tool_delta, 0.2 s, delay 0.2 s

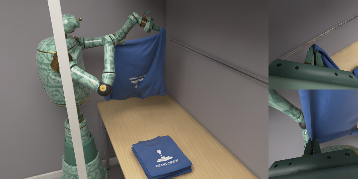R -183 411 1683, -8 34 93, 20 93 -32, 4. L 178 342 1800, 91 41 2, -20 49 -85, 6. Base. Camera 1072, -2 41 91, 100 4 0

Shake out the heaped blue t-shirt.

R498496509499500500499 L495491497500501499501 B500501500
